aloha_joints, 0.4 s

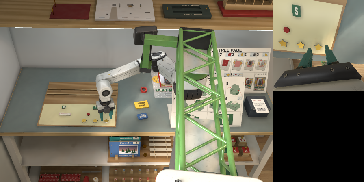R joints -16 71 -106 91 -110 75 89, 504 408 846, 0 -1 -100, 40 -92 0, 43. Torso joints 497. Base. Camera -689 161 2225, 72 5 -69, 10 -99 3
[-0.282, 1.240, -1.856, 1.594, -1.914, 1.313, 1.554, 0.46, 0.497, 0.000, 0.000, 0.000]

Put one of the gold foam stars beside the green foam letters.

[-0.283, 1.228, -1.866, 1.581, -1.924, 1.300, 1.547, 0.46, 0.497, 0.000, 0.000, 0.000]
